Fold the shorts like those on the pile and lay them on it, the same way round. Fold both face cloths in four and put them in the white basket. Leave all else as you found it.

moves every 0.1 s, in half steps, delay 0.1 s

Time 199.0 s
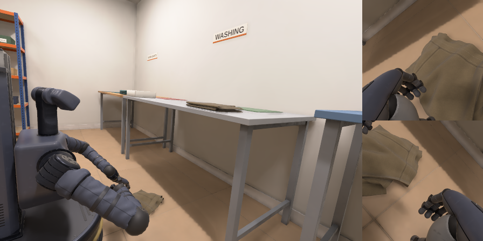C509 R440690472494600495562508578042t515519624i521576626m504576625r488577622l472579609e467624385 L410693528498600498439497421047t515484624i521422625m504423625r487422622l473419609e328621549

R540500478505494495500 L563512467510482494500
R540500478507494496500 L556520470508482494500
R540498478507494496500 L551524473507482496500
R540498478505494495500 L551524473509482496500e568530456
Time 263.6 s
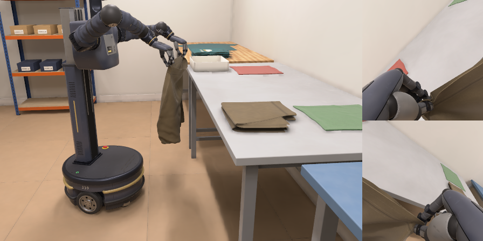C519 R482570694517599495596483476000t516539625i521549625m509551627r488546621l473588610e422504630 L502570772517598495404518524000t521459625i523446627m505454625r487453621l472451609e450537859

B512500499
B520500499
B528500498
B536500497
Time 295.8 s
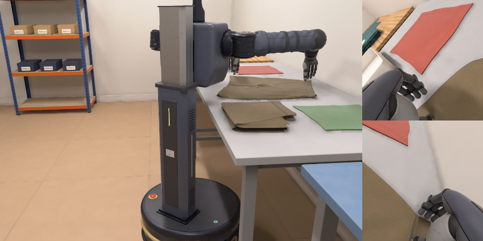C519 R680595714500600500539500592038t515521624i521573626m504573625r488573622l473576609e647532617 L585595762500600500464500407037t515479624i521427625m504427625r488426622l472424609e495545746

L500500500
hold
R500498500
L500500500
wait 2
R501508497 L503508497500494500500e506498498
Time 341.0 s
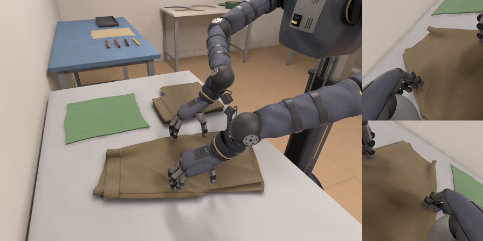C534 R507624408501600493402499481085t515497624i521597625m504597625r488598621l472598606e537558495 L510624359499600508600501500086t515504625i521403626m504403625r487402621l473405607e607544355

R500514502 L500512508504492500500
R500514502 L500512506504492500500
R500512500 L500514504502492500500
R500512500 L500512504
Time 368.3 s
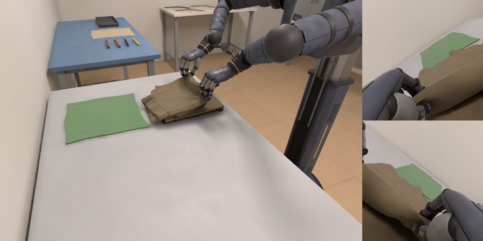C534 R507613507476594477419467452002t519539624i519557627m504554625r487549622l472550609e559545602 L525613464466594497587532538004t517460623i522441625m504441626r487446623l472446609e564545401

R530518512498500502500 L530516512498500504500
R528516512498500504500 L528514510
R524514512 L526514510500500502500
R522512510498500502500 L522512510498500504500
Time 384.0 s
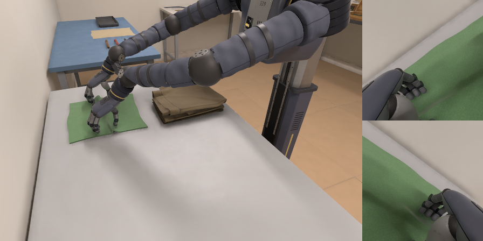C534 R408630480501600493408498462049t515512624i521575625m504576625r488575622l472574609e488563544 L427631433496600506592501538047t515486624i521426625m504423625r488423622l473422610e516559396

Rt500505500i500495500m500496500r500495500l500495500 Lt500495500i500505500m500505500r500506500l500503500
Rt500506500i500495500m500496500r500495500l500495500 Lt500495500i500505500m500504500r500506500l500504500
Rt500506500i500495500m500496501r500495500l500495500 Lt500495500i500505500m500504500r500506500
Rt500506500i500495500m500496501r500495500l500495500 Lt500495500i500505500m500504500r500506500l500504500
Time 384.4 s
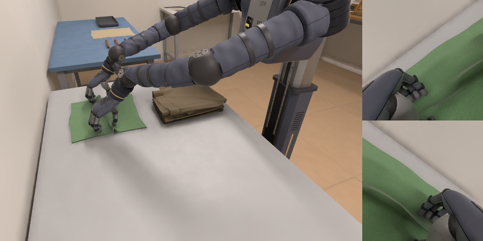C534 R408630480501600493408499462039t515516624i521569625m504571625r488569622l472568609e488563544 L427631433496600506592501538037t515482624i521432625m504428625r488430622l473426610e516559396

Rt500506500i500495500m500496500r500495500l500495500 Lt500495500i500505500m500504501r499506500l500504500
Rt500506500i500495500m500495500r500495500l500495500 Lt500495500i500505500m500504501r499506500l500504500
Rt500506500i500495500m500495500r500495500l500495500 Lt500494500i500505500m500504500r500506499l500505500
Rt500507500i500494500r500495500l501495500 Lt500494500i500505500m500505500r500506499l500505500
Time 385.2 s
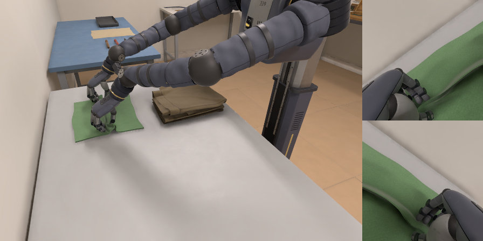C534 R408630479501600493408498462018t515526625i521558626m504560626r488556622l472555609e488563544 L427630433496600506592501538015t516472625i521444626m504439625r487444622l472438610e516558396

Rt500504499i500492499m500495500r500494499l500495500 Lt499493499i500507499m500505500r500505500l500506500
Ri499497499m500494500r500494499 Lt500493500i500507499m500505500r500506500l500506500
R502510502m500494499r500495499 Lt500498499m500505500l500506500
Rm500493499 Li499503499m500505500l500506499
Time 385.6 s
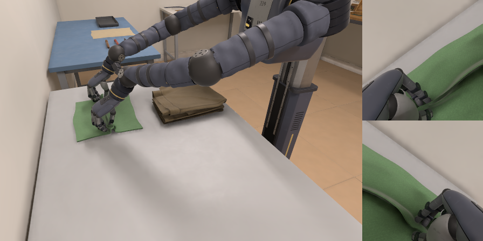C534 R408630479501600493408498462015t515526625i521556627m504555626r487550622l472549609e488563544 L427630433496600506592501538008t515470626i522449626m504445625r487451622l472446610e516558396

Ri500498499m500493499r500498500 Lm500506500
Rt501512498i500493498m500497499 Lm500505500
Rt502525493i499487495m501495496 Lt500495499i500502499m500501499
Rt503535487i499482493m501492495 Lt501483496i499508497m500502498
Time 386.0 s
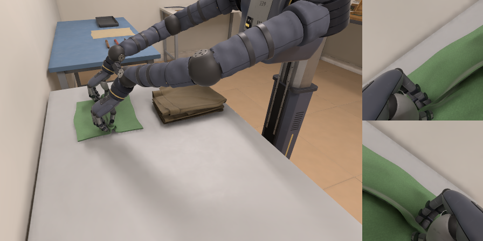C534 R408630479501600493408498462012t516527625i521555626m504553626r487547622l472549609e488563544 L427630433496600506592501538007t515472625i521450625m504450626r487453622l472450609e516558396

Rt502533486i499483493m501490495 Lt502471490i499513494m501505496
Lt504464486i498517492m501508496
hold
Rt501531487i495484493m500489495 Lt503465485m500508496
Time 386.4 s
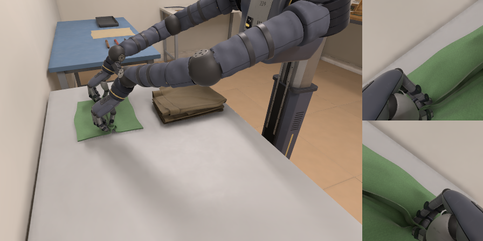C534 R408630479501600493408498462004t518533624i525551625m504554626r487547622l472549609e488563544 L427631433496600506592501538003t516469625i523452625m505451624r487453622l472451609e516559396

Lt503465485i497518491m500509496
Rt501532486i497482492 Li497519491
Ri502481492m502488495
hold
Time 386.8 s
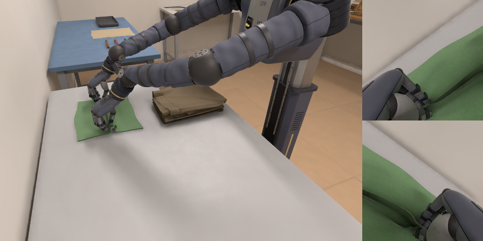C534 R408630479501600493408498462004t516533624i517553626m503553626r487547622l472549609e488563544 L427630433496600506593501538003t515468625i522450625m503451625r487453622l472451609e516559396

Lt504465485m502509496
Rt501533486i499480491
Rt501533486 Lt504464485
Rm500488494
hold
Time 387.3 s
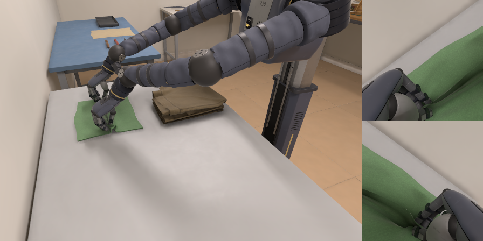C534 R408630479501600493408498462004t518533624i521552626m504552627r487547622l472549609e488563544 L427630433496600506593501538002t515468625i522451625m502452625r487453622l472451609e516559396

Rt501533485 Lm503509496
Rt501534485m503488494
Ri498479491
Lm499510495
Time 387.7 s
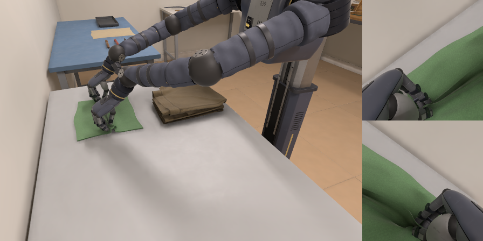C534 R408630479501600493408498462004t518533625i521552626m505552627r487547622l472549609e488563544 L427630433496600506593501538003t516468625i522451625m507451626r487453622l472451609e516558396

hold
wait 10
R500508502 L500504498
R500504502 L500500498
R502500502 L498496498
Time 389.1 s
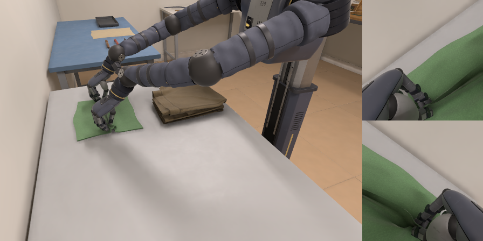C534 R408630479501600493408499462004t519533625i521551626m506552627r487547622l472549609e488563544 L427630433496600506593501538002t516468625i522451625m507451626r487453622l472451609e516558396

R502496502 L498492498
R500494502 L500490498
R500490502 L500488500
R500484502 L500482500e496484492
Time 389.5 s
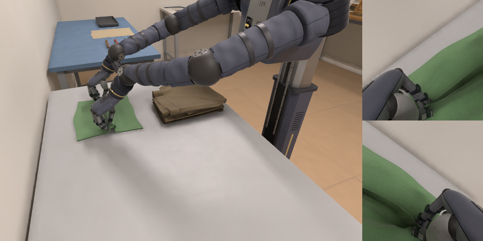C534 R408628479502600493408499462004t519533625i521551626m506552627r487547622l472549609e487562545 L427628433496600506592501538002t517468625i522451625m507451626r487453622l472451609e516558395

R500476502 L502476498
R500472502 L502474498
R500470500 L500472498
R500472500 L500472500
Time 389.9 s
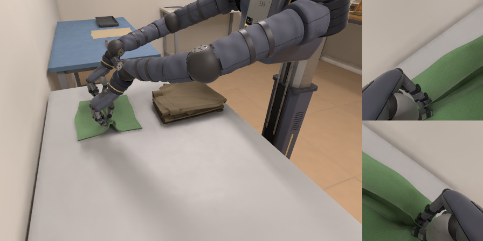C534 R408623480502600493407499462004t519533625i521551626m506552627r487547622l472549609e487560547 L427623433496600506592501538002t517468625i522451625m507451626r487453622l472451609e515554392

R500472500 L500472500
R500472500e496482508 L500472500
R500474500 L500474500
R500484500 L502484500
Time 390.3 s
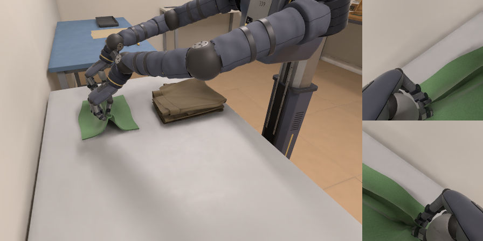C534 R408617480501600493407499462004t519533625i521551626m506552627r487547622l472549609e486557548 L427617433496600506592501538002t517468625i522450625m507451626r487453622l472451609e515551391

hold
hold
hold
hold
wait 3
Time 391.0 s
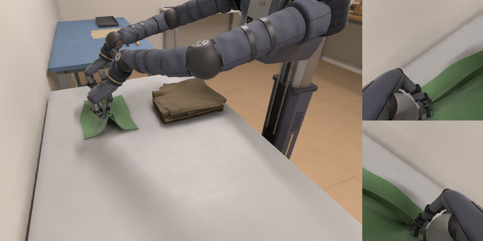C534 R408616480502600493408499462004t519533625i521551626m506552627r487547622l472549609e486557548 L427616433496600506592501538002t517468625i522450625m507452626r487453622l472451609e515551391

hold
R500496500 L500496498
R502476500 L500476498
R502452500 L500454498
R502444500 L502444500
R500446500 L504446500e496466486
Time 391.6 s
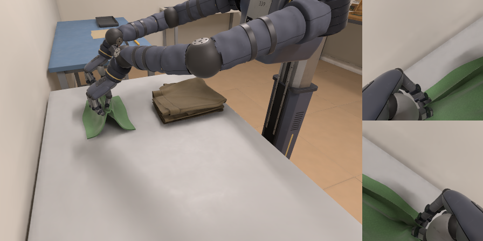C534 R408610479502600493407499462004t519533625i521551626m506552627r487547622l472549609e486554550 L427610433496600506592501538002t517468625i522450625m507452626r487453622l472451609e514548388

R500448500498500502500 L502448498498500502500
R502452498 L502454498
R504456498 L504458498
R502460498 L504458496
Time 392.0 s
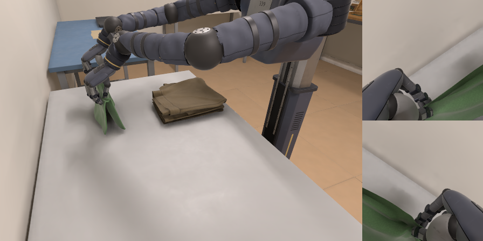C534 R408599479500600492407497462004t519533625i521551626m506552627r487547622l472549609e485550552 L427599433495600505592502538002t517468625i522450625m507452626r487453622l472451609e514542386

R502462498500500502500 L504464496500500502500
R502466496 L504468494
R506470490500498502500 L508470490500498502500
R510472480 L514470480
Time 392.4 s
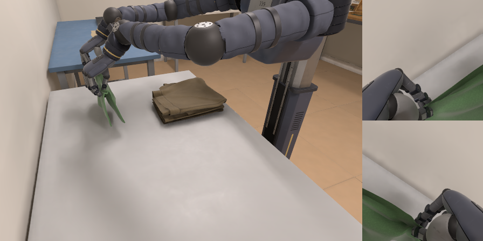C534 R409591478499600492408497462004t519533625i521551626m506552627r487547622l472549609e485548552 L428591432494600505592503538002t517468625i522450625m507452626r487453622l472451609e514539383

R517472466500496502500e492486490 L523472466500496502500
R523474452498496502500e490488484 L529474454498496502500
R527476442498496502500e490494478 L535476447498496502500
R529480438500494502500e488494472 L537480443500496502500
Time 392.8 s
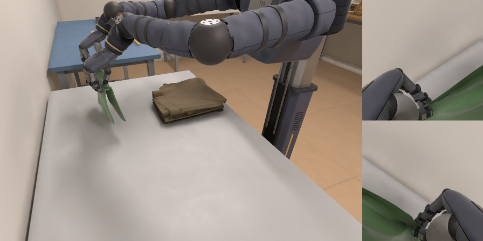C534 R413586470498600491409495460004t519533625i521551626m506552627r487547622l472549609e483546549 L433586424492600504591505541002t517468625i522450625m507451626r487453622l472451609e519536373

R529486438500494502500 L537486441500496502500
R529490438500496502500 L535492441498494500500e535492449
R529496438500496502500 L535496443498494500500e537492451
R527498438498494502500 L535498443500496502500e539492451
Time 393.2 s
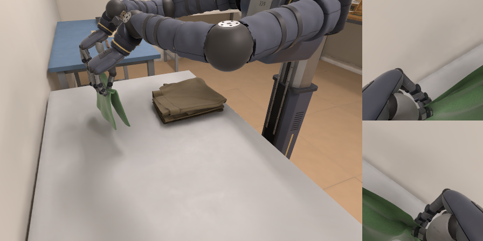C534 R419583456497600491410493456004t519533625i521551626m506552627r487547622l472549609e480545541 L441583411491600503589507544002t516468625i522450625m507451626r487453622l472451609e526534361

R529500436498494502500 L537500441500496502500e545500451
R529498434500494502500 L539500439500494500500e545500455
R531500432500494502500 L539500435498494500500e549498455
R531502430498494500500 L539502435498494500500e551496455
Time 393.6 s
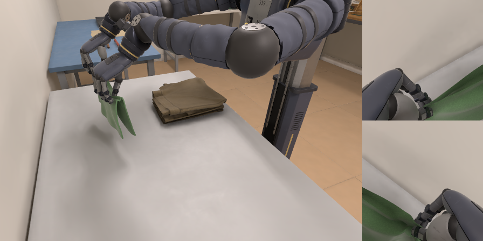C534 R425583442496599490412492453004t519533625i521551626m506552627r487547622l472549609e479546532 L449583398489599503588508548002t516468625i522450625m507451626r487453622l472451609e536534351

R531500430498494500500 L539498435500494500500
R531500430500496502500 L541500435500494500500
R531496430500496502500 L539498435498494502500
R531498432498494502500 L539500435498494502500
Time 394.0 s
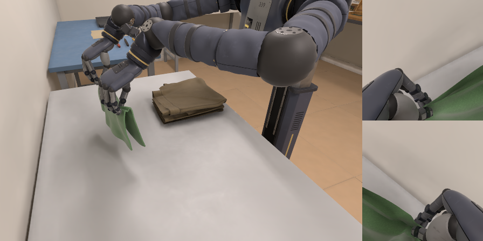C534 R432583427496599490414491449004t519533625i521551626m506552627r487547622l472549609e478547520 L458583384489599501585509551002t516468625i522450625m507451626r487453622l472451609e548534342

R529500434498494502500e503496448 L537500439
R527500436500494502500t500534485e505494448 L535500441500496500500
R525500440500494502500e505494450 L533500442500494500500
R525502442 L533502446498494500500
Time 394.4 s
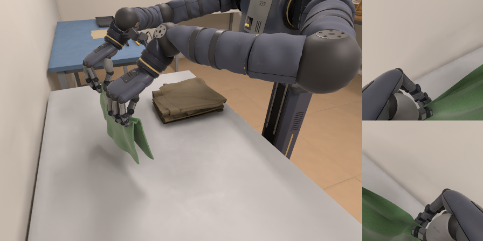C534 R438583413495599489417490446004t519533625i521551626m506552627r487547622l472549609e479547509 L465583370488599500583510554002t516468625i522450625m507451626r487453622l472451609e560533336

R523500442498496502500 L533500448498494502500
R523500444498494502500 L531502448
R525502446 L531502448500496502500
R523504446498496502500 L531502448500494502500
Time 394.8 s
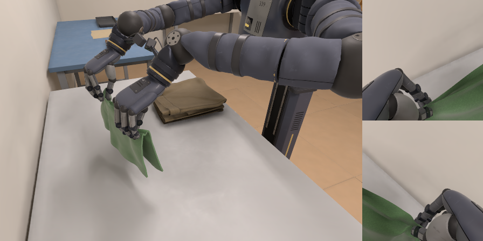C534 R443583400495599488419489443003t520533625i521552626m506552627r487547622l472549609e481547498 L472583359487599499581511557002t516468625i522450625m507451626r487453622l472451609e571533333

R523504446498494502500 L529504450498494500500e542492491
R523504448e513484456 L527504452498496500500e540490493
R521504450498496502500e509470456 L527504452498496502500
R521504450498494502500e511470458 L529506454500494502500
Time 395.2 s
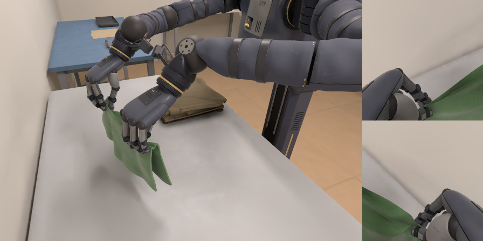C534 R448584388494599487421488440003t520533625i521552626m506552627r487547622l472549609e484543488 L478584348486599498579513560002t516468625i522450625m507451626r487453622l472451609e580532331

R519504450e517474454 L527504456
R517504456498496502500 L525504458498496500500
R510502474 L514502474
R504500492 L504500492
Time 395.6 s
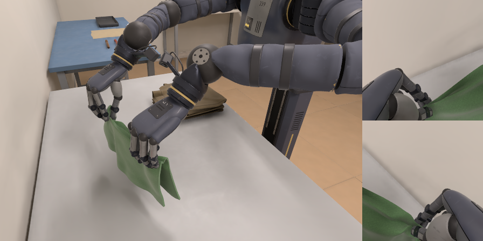C534 R452585378494599486423486438003t520533625i521552626m506552627r487547622l472549609e488540480 L484585339485599497577514562002t516468625i522450625m508451626r487453622l472451609e587531331

R498498502500500500500
hold
R500500502
hold
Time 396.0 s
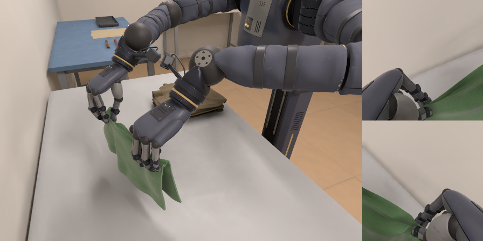C534 R452585378494599486423486438003t520533625i521552626m506552627r487547622l472549609e488540480 L484585339485599497577514562002t516468625i522450625m508451626r487453622l472451609e587531331

hold
hold
R500498504
hold
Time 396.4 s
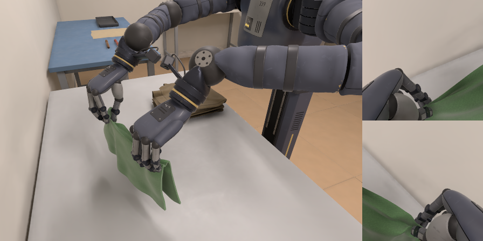C534 R452585378494599486423486438003t520533625i521552626m506552627r487547622l472549609e488540480 L484585339485599497577514562002t516468625i522450625m508451626r487453622l472451609e587531331

hold
hold
hold
hold
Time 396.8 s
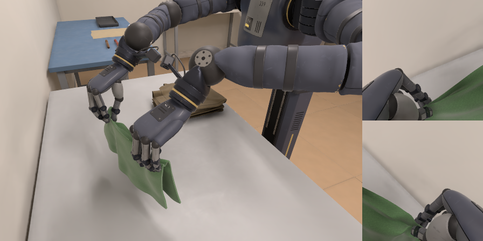C534 R452585378494599486423486438003t520533625i521552626m506552627r487547622l472549609e488540480 L484585339485599497577514562002t516468625i522450625m508451626r487453622l472451609e587531331

hold
hold
hold
hold
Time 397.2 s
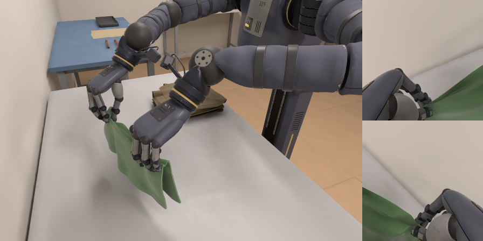C534 R452585378494599486423486438003t520533625i521552626m506552627r487547622l472549609e488540480 L484585339485599497577514562002t516468625i522450625m508451626r487453622l472451609e587531331

R502500504 L504500504
R518500526502500498500 L520500526502500500500
R535502551 L537502549502500498500
R545502563502500498500 L545502559502500496500
R545504563502500496500 L545502561502500496500
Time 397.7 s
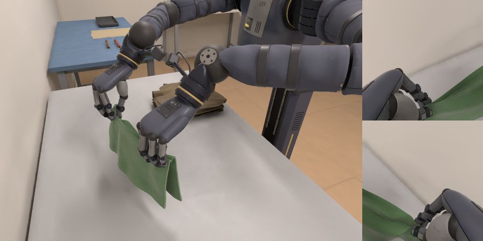C534 R457586385494599487423487438003t520533625i521552626m506552627r487547622l472549609e483542490 L489586345486599498577512562002t516468625i522450625m508451626r487453622l472451609e590531331

R541506559504500494500e481502552 L543504557504500496500
R539508553504500494500e485502546 L541508553504500496500
R539508551504500496500e487500544 L539510551504500494500
R539510553504500496500e489502544 L537510551504500494500
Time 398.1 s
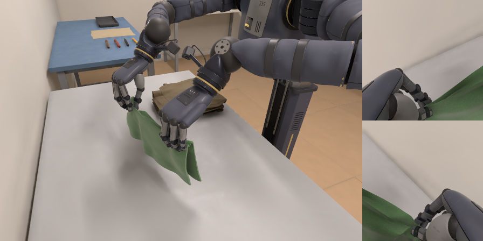C534 R466587397497599489422491438003t520533625i521552626m506552627r487547622l472549609e480543500 L498587358489599500577509563002t516468625i522451625m508451626r487453622l472451609e592531331

R541510555504500494500e491506542 L539512551504500494500
R541514555506500492500 L541514553504500494500
R541520551506500492500 L541518551504500494500
R539524549506498494500 L539524547504500494500
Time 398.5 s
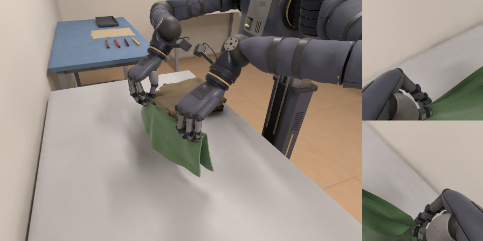C534 R475589408501600492422496438003t520533625i521551626m506551627r487547622l472549609e479545509 L507590369492600503578504563002t516468625i522451625m508451626r487453622l472451609e591533331

R531526538504498496500 L531528536504500494500
R520528526504500496500 L520528524504500496500
R504534508 L504532508
R490536492 L490536492
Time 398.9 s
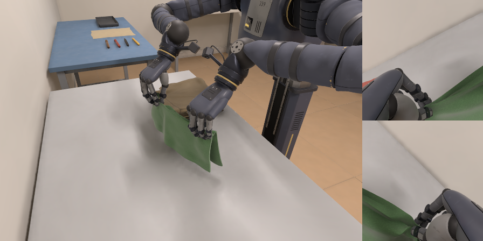C534 R481596416504600494422500437003t520533625i521551626m506551627r487547622l472549609e479549513 L513596376495600505578500563002t516468625i522451625m508451626r487453622l472451609e589535331

R478538482 L480538482e488504502
R472538480 L472538478
R470536478 L470536476
R470536476 L470536476500500498500
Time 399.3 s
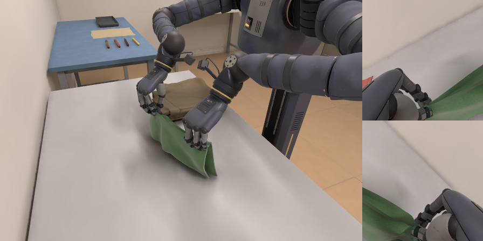C534 R476604412505600495422500437003t520533625i521551626m506551627r487547622l472549609e480552510 L508604372496600506578500563002t516468625i522451625m508451626r487453622l472451609e587537331

R468534474500500498500 L466534471
R464534471502500498500e506504472 L464534471502500498500
R462534471e508504468 L464532469
R462530471500500498500e511506466 L464530469502500498500
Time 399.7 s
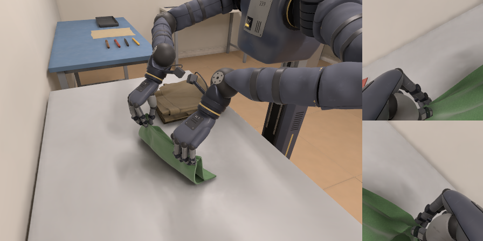C534 R469612406506600496422502437003t520533625i521551626m506551627r487547622l472549609e482554504 L501612367497600506578498563002t516468625i522451625m508451626r487453622l472451609e583539332

R464528471500500498500 L464530471
R466528473 L466528471
R468526474500500500500 L468526474502500498500
R468522474500500498500 L468524474
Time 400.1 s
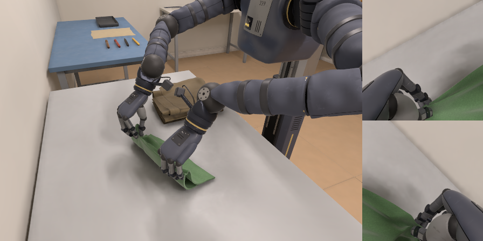C534 R462618400507600497422504437003t520533625i521551626m506551627r487547622l472549609e485556496 L494618361499600507578496563002t516468625i522451625m507451626r487453622l472451609e578541333

R468522476 L468522474
R470522478500500500500 L470520476
R472520478502500500500 L472520478
R472518478 L474518478
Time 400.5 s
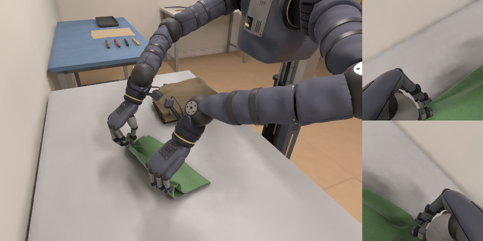C534 R455623395509600498423505437003t520533625i521551626m506551627r487547622l472549609e489557487 L487623355499600508578495563002t515468625i522451625m507451626r487453622l472451609e574543334

R474516480 L476516480502500498500
R478514484 L478514482e482500504
R480510486 L482510486e482500504
R482508488 L484506488e488502504
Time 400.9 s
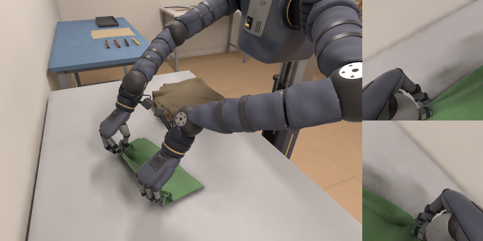C534 R450627391509600498423506437003t520533625i521551626m506551626r487547622l472549609e494558479 L482627351500600509578494563002t515468625i522451625m507451626r487453622l472451609e570544335

R486506490 L488506490e490502504
R490506492 L490506490
L494504494
hold
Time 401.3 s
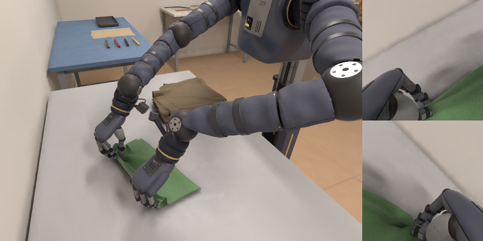C534 R447628388509600498422506437003t520533625i521551626m506551627r487547622l472549609e498557474 L479628349500600509578494563002t516468625i522451625m507451626r487453622l472451609e568544336

R498500500
hold
R500500500
hold
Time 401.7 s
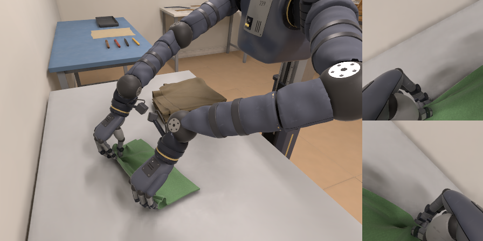C534 R447628388508600498422505437003t520533625i521551626m506551627r487547622l472549609e498557474 L479628349500600509578494563002t515468625i522451625m507451626r487453622l472451609e568544336

Rt499534485i498481491 Lt503465485i497518491l500500501
Rt498522492i499493497m498497497r499508501l498507501 Lt502477492i498507497m497501498r499492501l498493502
Rt496498499i500512501m498513500r498522502l497519502 Lt500500498i500487501m497485501r499481501l497483502
Rt495483500i500526500m498523500r500529500l499527501 Lt500516499i500473500m499475501r500472500l500475501
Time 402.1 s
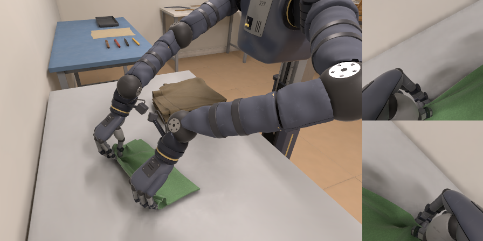C534 R447628388508600498422505437005t520534625i521553626m505553626r487551622l471553610e498557474 L479628349500600509578494563004t515467625i521449626m506449626r487448622l471447610e568544336

Rt495478500i500526499m500525499r500520499l502525499 Lt500522500i499476500m499472500r501476499l501479499
Rt498481499m500517498r502508499 Li499483498m499483498
Rt500492500i500506499m500508499r501506499 Lt500507500i500492499r501494499l502492498
Rt500499500m500502500l501502499 Ll502494499
